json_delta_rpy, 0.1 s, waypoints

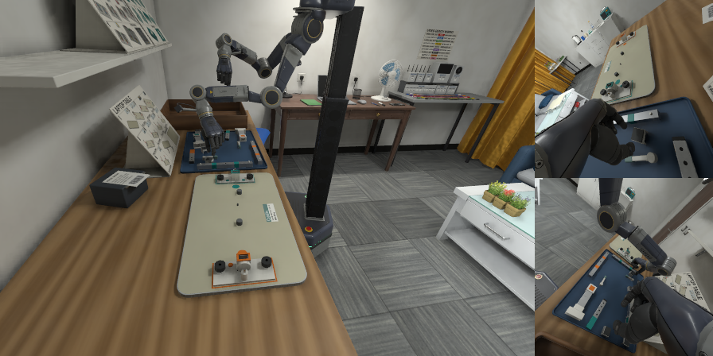R 448 55 1047, 0 1 -100, -25 97 1, 15, tips 15 26 124, 15 68 125, 6 43 74, -10 40 66, -21 39 60. L 438 444 860, 0 0 -100, 67 -74 0, 15, tips 15 -26 125, 15 -68 125, 7 -43 74, -10 -40 66, -21 -39 59. Base. Camera 138 1367 1298, 5 -86 -51, -99 -9 5

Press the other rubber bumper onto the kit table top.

{"right": {"position": {"x": -0.1, "y": -0.2, "z": 0.3}, "grip": 0.16, "thumb": {"thumb_x": 0.1, "thumb_y": -0.2, "thumb_z": 0.0}, "index": {"index_x": 0.7, "index_y": -0.1, "index_z": 0.0}, "middle": {"middle_x": 0.0, "middle_y": 0.4, "middle_z": -0.6}, "ring": {"ring_x": -0.1, "ring_y": 0.9, "ring_z": -0.7}, "little": {"little_x": -0.5, "little_y": 0.9, "little_z": -1.1}}, "left": {"position": {"x": 4.3, "y": 5.5, "z": -15.0}, "grip": 0.14, "thumb": {"thumb_x": 0.6, "thumb_y": -0.4, "thumb_z": -0.7}, "index": {"index_x": 0.0, "index_y": 0.5, "index_z": -0.2}, "middle": {"middle_x": 0.0, "middle_y": 0.0, "middle_z": 0.1}, "ring": {"ring_x": 0.0, "ring_y": -0.1, "ring_z": -0.5}, "little": {"little_x": 0.3, "little_y": 0.0, "little_z": 0.0}}, "base": {"forward": 0.2, "left": -0.7, "turn_left": 0.0}}
